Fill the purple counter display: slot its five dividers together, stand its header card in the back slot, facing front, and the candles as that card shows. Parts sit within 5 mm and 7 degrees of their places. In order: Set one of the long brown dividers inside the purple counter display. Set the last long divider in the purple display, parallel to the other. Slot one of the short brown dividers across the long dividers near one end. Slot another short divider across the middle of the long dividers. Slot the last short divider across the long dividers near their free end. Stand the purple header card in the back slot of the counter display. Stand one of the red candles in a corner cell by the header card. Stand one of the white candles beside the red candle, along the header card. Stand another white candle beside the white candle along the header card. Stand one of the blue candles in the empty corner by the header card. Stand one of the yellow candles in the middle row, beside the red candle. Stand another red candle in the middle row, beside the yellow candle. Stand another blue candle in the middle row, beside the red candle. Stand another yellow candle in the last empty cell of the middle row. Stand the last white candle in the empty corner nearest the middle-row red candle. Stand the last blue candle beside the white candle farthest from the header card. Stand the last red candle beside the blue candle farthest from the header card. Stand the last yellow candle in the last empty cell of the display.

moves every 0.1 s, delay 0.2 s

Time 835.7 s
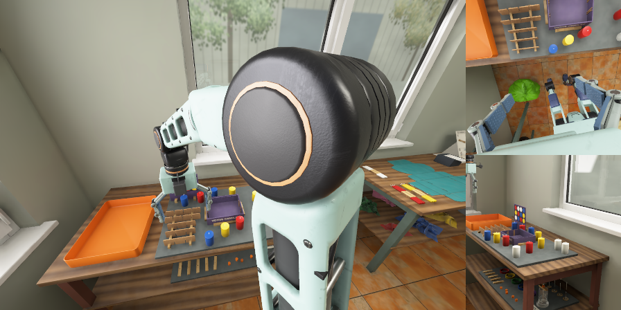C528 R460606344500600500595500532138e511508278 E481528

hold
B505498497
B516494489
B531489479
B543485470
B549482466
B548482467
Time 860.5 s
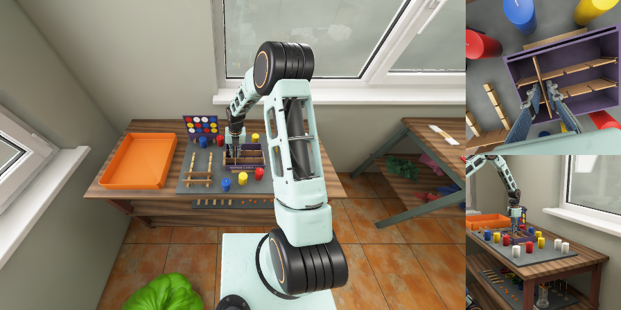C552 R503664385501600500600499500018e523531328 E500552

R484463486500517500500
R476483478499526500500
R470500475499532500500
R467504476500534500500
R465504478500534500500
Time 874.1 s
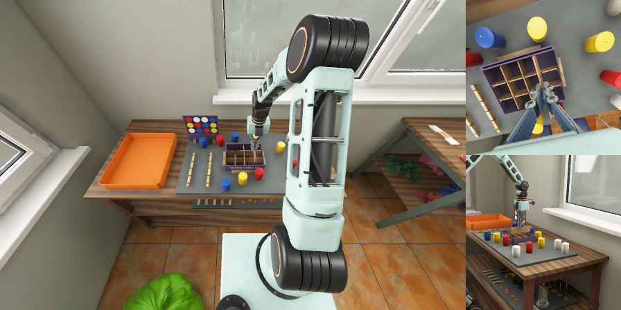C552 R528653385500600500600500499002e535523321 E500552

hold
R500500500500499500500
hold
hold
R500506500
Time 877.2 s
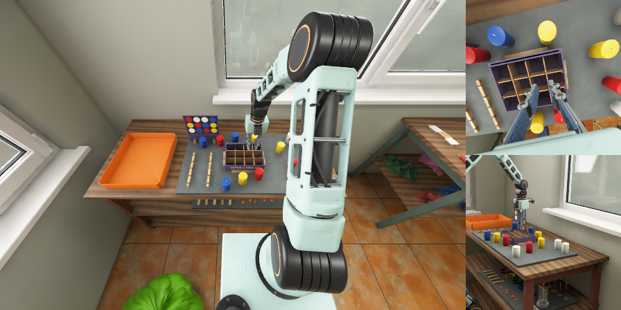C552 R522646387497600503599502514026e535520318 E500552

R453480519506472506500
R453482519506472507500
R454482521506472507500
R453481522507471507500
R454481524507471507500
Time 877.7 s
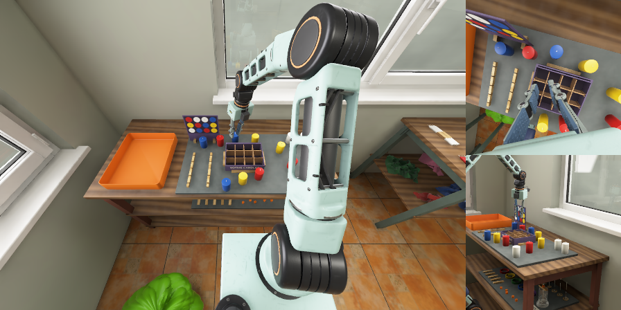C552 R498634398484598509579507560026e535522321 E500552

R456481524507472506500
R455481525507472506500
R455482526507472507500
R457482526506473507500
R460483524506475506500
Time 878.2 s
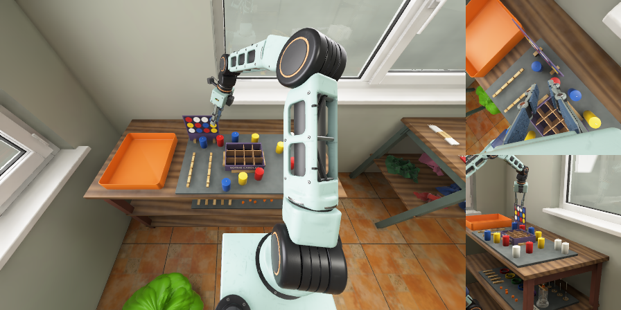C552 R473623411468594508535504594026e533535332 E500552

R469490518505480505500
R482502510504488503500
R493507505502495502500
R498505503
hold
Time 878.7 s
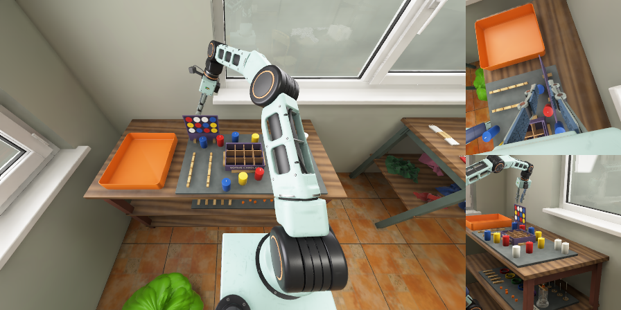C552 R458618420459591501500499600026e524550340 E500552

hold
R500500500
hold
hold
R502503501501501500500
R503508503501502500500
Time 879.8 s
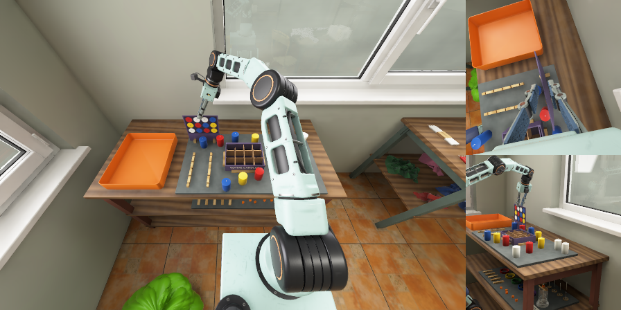C552 R458629422458591503501497600026e525555342 E500552

R500532500500500500474
R500521500
R500508500
R500502500
hold
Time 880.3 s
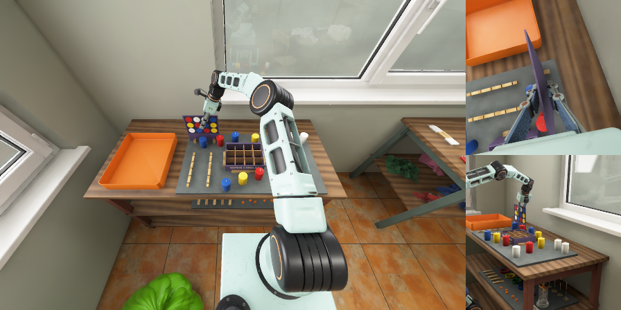C552 R458644422458591503501498600013e525560344 E500552

hold
R500483500
R500466500
R500459499
R499466498
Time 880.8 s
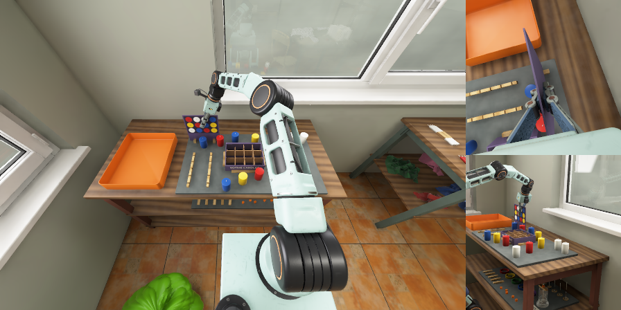C552 R458640422458591503501497600001e526557343 E500552

R499481499
R500494500
hold
hold
R511488497
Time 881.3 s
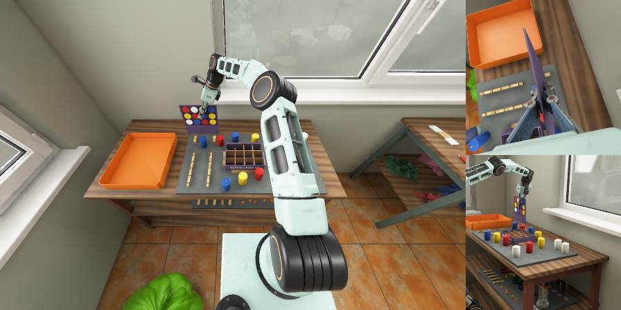C552 R458628422458591503501497600001e525553342 E500552

R523479494
R536483490500500501500
R544495488499499501500
R549500487498499501500e540485489
R548499487e538488489
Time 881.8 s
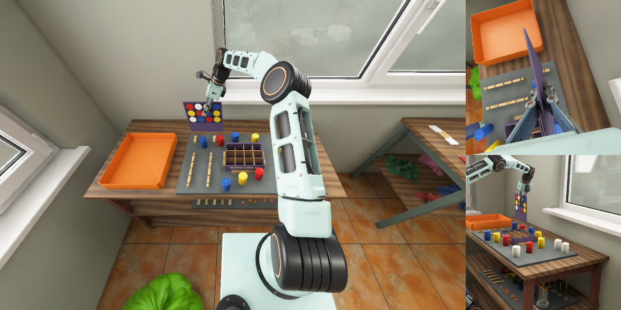C552 R470622419458591503501497600001e537543337 E500552

R547500487499500501500e534488487
R547500487499499501500
R549500487
R548500486498499500500
R546501487
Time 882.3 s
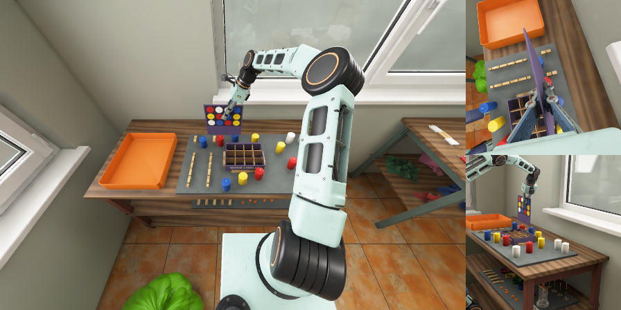C552 R496622411456590502500498600001e556537329 E500552

R541502489499500501500
R530507492
R517512495
R506516498
R503516500
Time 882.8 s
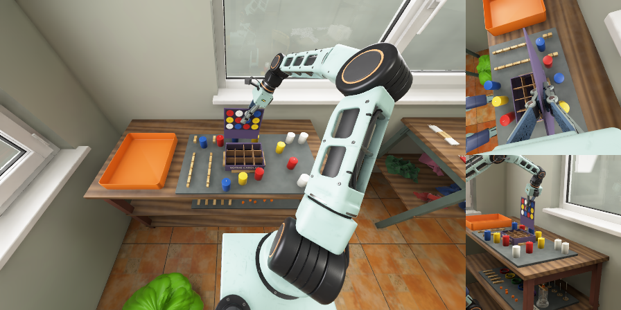C552 R516624406454589501500499600001e566535324 E500552

R501510500
R500504500
hold
R500500500
hold
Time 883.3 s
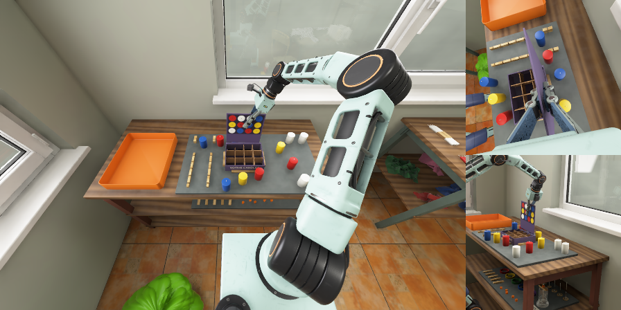C552 R518630405455589500499500600001e567537325 E500552

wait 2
R501502500
R502505501
R502505501
R501503500
R500502498
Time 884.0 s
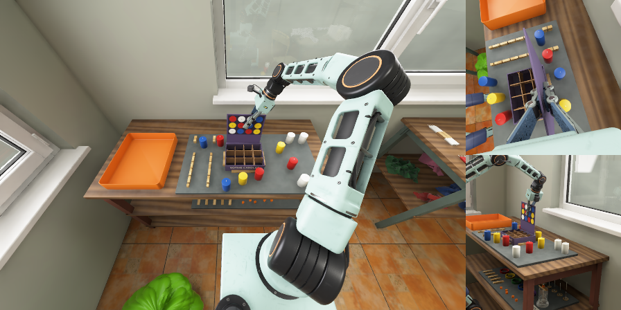C552 R518631405455589500499500600001e568538325 E500552

R500502497
R500501496
R500500496
R500500499
R501501502
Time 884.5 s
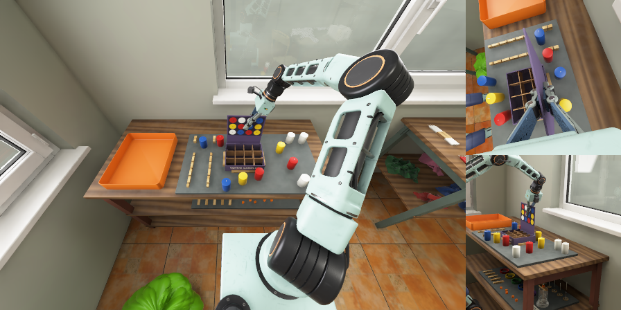C552 R518632404455589501499498600001e568537324 E500552

R502502503
R502503502
R501504501
R500505501
hold
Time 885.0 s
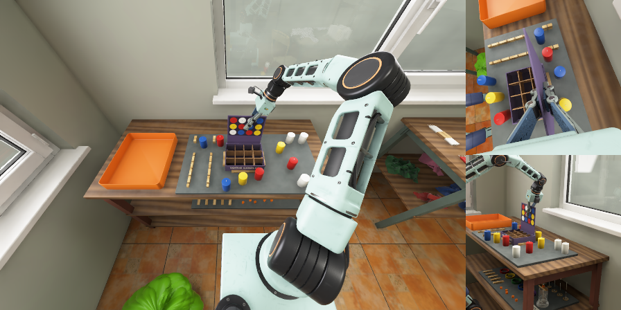C552 R519633405455589500500500600001e568539325 E500552

R500501500500499500500
hold
hold
R498507501500500498500
R496513501500500496500
R496517501
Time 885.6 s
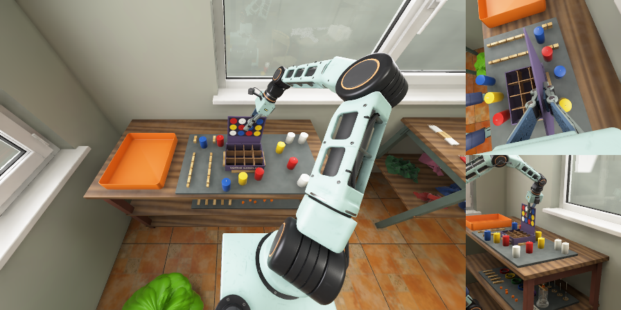C552 R519634405455589500499500600001e568540326 E500552

R499516500501500499500
R501515500
R500513500
hold
R500502500500500500500
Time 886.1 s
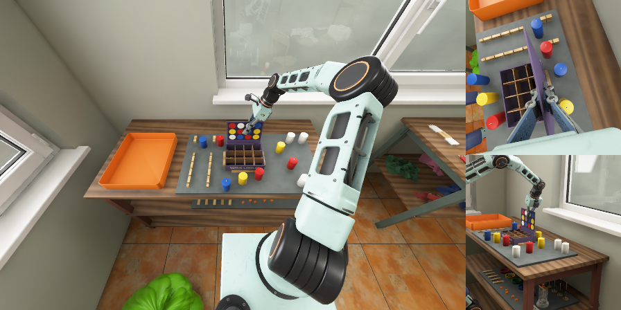C552 R518643405458591500500499600001e567542329 E500552

hold
hold
R500502500500500500516
hold
hold
hold
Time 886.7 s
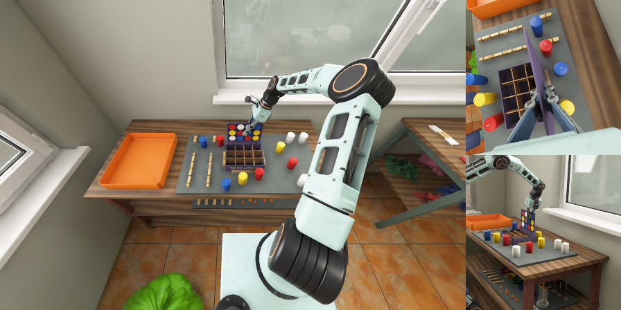C552 R518644405458591500500500600008e567543329 E500552

R500499500
hold
R500489500
R500472501
R500456501500501500533
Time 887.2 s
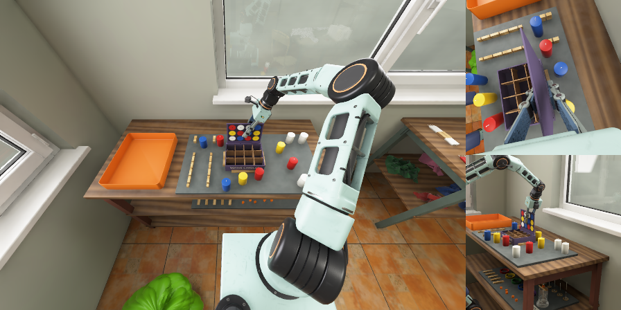C552 R518643405458591500500500600022e567542328 E500552

R499449500500502500500
R495454501499509500500
R488468502498521500500
R483482503498530500500
R482491504498533499500
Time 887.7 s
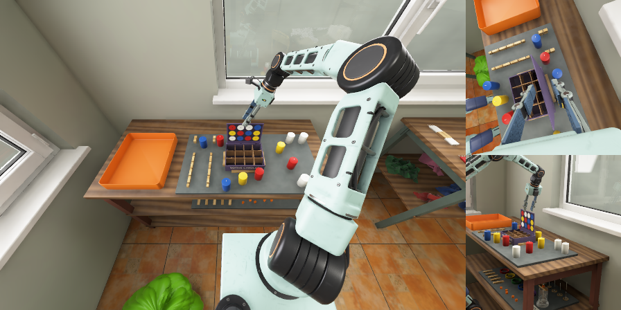C552 R515620406459591506516500599055e562529320 E500552

R483497504498533499500
R483501504498533500500
R484502503498533500500
R484502503498533499500
R483502504498533499500
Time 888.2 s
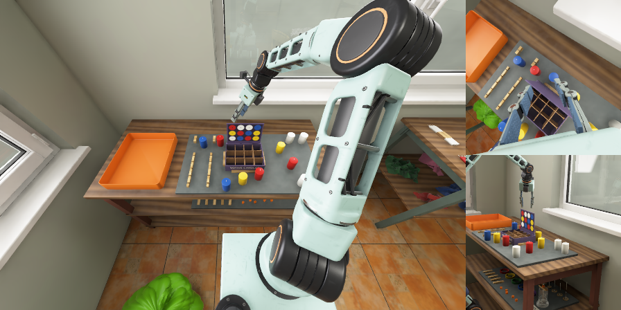C552 R506618408470592526571503571055e548517313 E500552

R483502503498533499500
R483502503498533499500
R482501503498533500500
R483502503498533500500
R484503503498534499500
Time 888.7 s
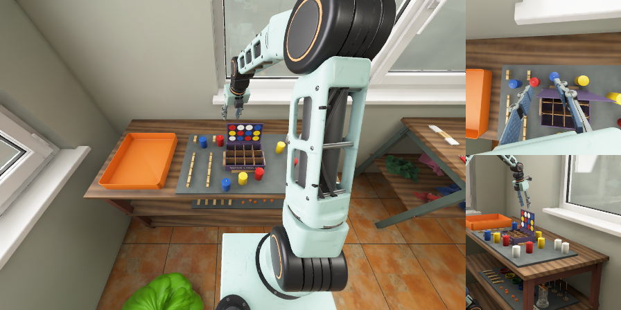C552 R497619410490593535599504516055e526514311 E500552

R483502502498534499500
R483502502498533499500
R483503503498533499500e468519510
R482504503498533499500e471523513
R483507502499533499500
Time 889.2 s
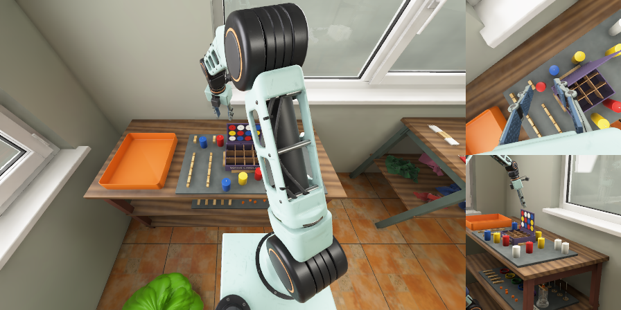C552 R487620412513594530589503454055e506521314 E500552

R482512502499533500500
R485523502499528500500
R490539501499519500500
R496549501500510500500
R498552500
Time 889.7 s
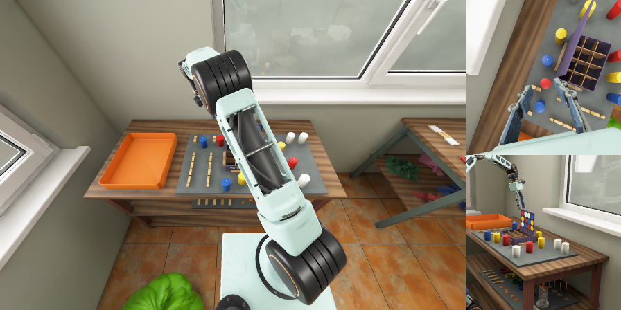C552 R479631412527595517553500415055e492539323 E500552

R500545500500500500500
R500534500
R500521500
R500509500
hold
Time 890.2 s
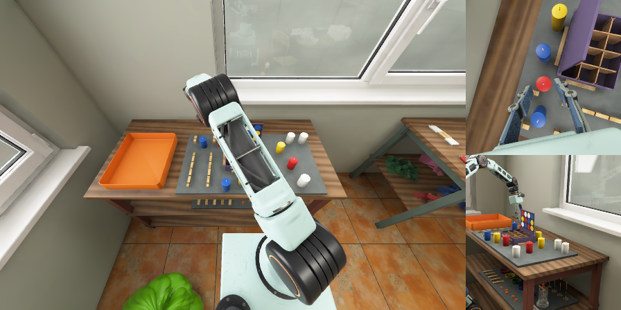C552 R479652413527595515550500413055e489549327 E500552

R500500500
hold
hold
R500507500
R500515500
R500519500
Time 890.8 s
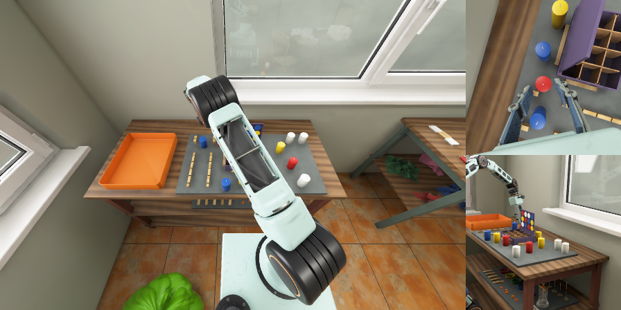C552 R479654413527595516550500414055e488550328 E500552

R500517500500500500484
R500511501
R500506500
hold
hold
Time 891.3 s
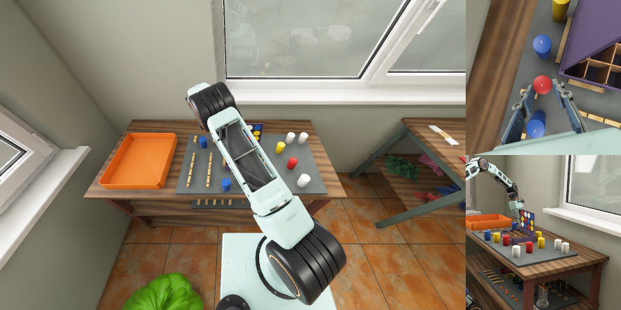C552 R479661413527595516550500413043e488554329 E500552

R500485499500499500500
R501467496500496500500
R503460487500486500500
R505469478499475500500
R506480473500470500500
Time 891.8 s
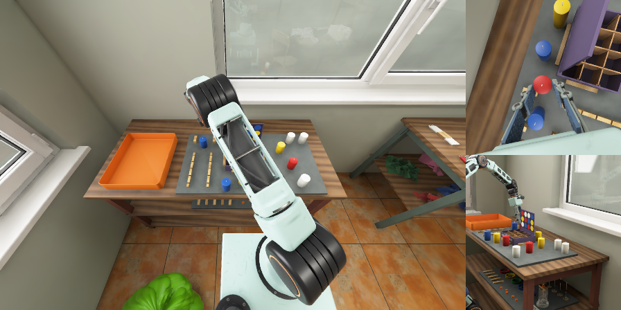C552 R479652412526595518555500416042e488548327 E500552

R506489472499468500500
R507495475499468499500
R509497478499468499500
R512497482499469500500
R513497486499468500500
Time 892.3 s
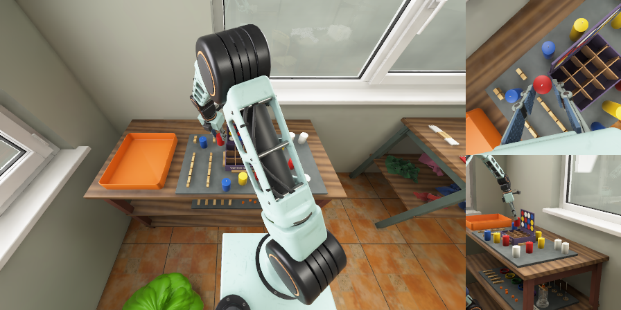C552 R482644398513595530592500461042e499525314 E500552

R515497492499468500500
R517497496499468500500
R519497501499468500500
R521497504499468500500
R520498507500472500500
